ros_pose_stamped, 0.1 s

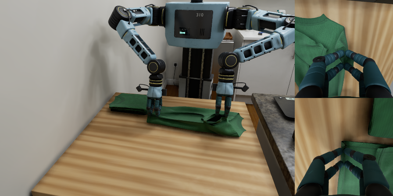R 477 -76 900, 21 2 -98, -97 -12 -22, 0, tips 19 -8 129, 19 8 129, -19 8 129, -19 -8 129. L 453 222 951, 22 3 -97, 97 13 22, 0, tips 18 10 130, 19 -6 129, -19 -7 129, -19 8 130. Base. Camera 1353 268 1425, -83 -36 -43, -39 92 -2
right_pose: {position: {x: 0.4772, y: -0.0764, z: 0.9002}, orientation: {x: -0.745, y: 0.658, z: -0.073, w: 0.081}}
right_gripper: {position: 0.0001}
right_thumb: {thumb_x: 0.0186, thumb_y: -0.0085, thumb_z: 0.1294}
right_index: {index_x: 0.0186, index_y: 0.0078, index_z: 0.1286}
right_middle: {middle_x: -0.0186, middle_y: 0.0079, middle_z: 0.1291}
right_ring: {ring_x: -0.0186, ring_y: -0.0078, ring_z: 0.1294}
left_pose: {position: {x: 0.4534, y: 0.2222, z: 0.9513}, orientation: {x: 0.653, y: 0.748, z: 0.085, w: 0.074}}
left_gripper: {position: 0.0000}
left_thumb: {thumb_x: 0.0184, thumb_y: 0.0099, thumb_z: 0.1298}
left_index: {index_x: 0.0186, index_y: -0.0064, index_z: 0.1286}
left_middle: {middle_x: -0.0186, middle_y: -0.0065, middle_z: 0.1289}
left_ring: {ring_x: -0.0186, ring_y: 0.0080, ring_z: 0.1296}
base: {forward: 0.0000, left: 0.0000, turn_left: 0.000}

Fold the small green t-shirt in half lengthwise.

right_pose: {position: {x: 0.4650, y: -0.0785, z: 0.8998}, orientation: {x: -0.743, y: 0.657, z: -0.086, w: 0.098}}
right_gripper: {position: 0.0000}
right_thumb: {thumb_x: 0.0186, thumb_y: -0.0019, thumb_z: 0.1270}
right_index: {index_x: 0.0186, index_y: -0.0026, index_z: 0.1240}
right_middle: {middle_x: -0.0186, middle_y: -0.0029, middle_z: 0.1245}
right_ring: {ring_x: -0.0186, ring_y: 0.0044, ring_z: 0.1238}
left_pose: {position: {x: 0.4231, y: 0.2186, z: 0.9477}, orientation: {x: 0.597, y: 0.792, z: 0.093, w: 0.092}}
left_thumb: {thumb_x: 0.0185, thumb_y: 0.0022, thumb_z: 0.1264}
left_index: {index_x: 0.0186, index_y: 0.0044, index_z: 0.1235}
left_middle: {middle_x: -0.0186, middle_y: 0.0034, middle_z: 0.1243}
left_ring: {ring_x: -0.0186, ring_y: -0.0034, ring_z: 0.1239}
base: {forward: 0.0001, left: 0.0001, turn_left: 0.000}
